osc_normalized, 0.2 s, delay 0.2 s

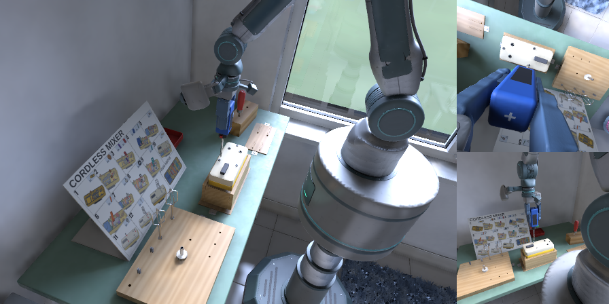R 468 -16 1078, 0 0 -100, 12 99 0, 41. Base. Camera 351 767 1661, 8 -75 -66, -97 -20 10

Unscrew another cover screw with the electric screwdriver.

[-0.093, -0.217, 0.000, 0.000, 0.000, 0.000, 0.30, 0.000, 0.000, 0.000]
